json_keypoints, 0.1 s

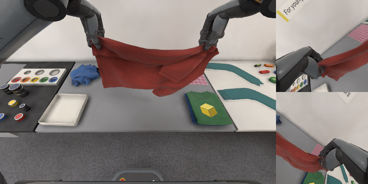R 478 -223 1153, 0 0 -100, 100 -1 0, 0, tips 16 42 122, 25 59 126, 6 58 126, -13 52 121. L 478 130 1156, 0 0 -100, -100 0 0, 0, tips 18 -43 121, 25 -59 124, 6 -58 124, -13 -53 121. Base. Head 0 50. Camera 127 0 1333, 64 0 -77, 0 -100 0
{"right": {"points": [477.7, -222.8, 1273.0, 467.5, -222.8, 1153.0, 487.5, -222.9, 1153.0], "thumb": [16.0, 42.2, 121.5], "index": [24.5, 58.7, 125.6], "middle": [5.6, 58.3, 125.7], "ring": [-13.0, 51.6, 121.5]}, "left": {"points": [477.3, 129.5, 1275.6, 467.7, 129.7, 1155.5, 487.7, 129.7, 1155.6], "thumb": [17.9, -43.1, 121.0], "index": [24.6, -58.6, 124.1], "middle": [5.6, -58.1, 124.2], "ring": [-13.1, -52.8, 121.0]}, "base": [0.0, 0.0, 0.000], "head": [0.001, 0.872]}

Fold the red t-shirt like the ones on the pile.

{"right": {"points": [470.3, -249.9, 1273.3, 459.7, -249.9, 1153.4, 479.7, -250.1, 1153.3], "thumb": [21.1, 71.3, 106.3], "index": [22.5, 34.9, 114.7], "middle": [5.6, 44.5, 118.7], "ring": [-13.1, 50.3, 120.7]}, "left": {"points": [469.5, 103.4, 1275.3, 459.8, 103.5, 1155.3, 479.8, 103.4, 1155.4], "thumb": [21.8, -69.1, 107.0], "index": [22.6, -39.7, 115.8], "middle": [5.6, -48.2, 119.6], "ring": [-13.2, -52.7, 121.0]}}
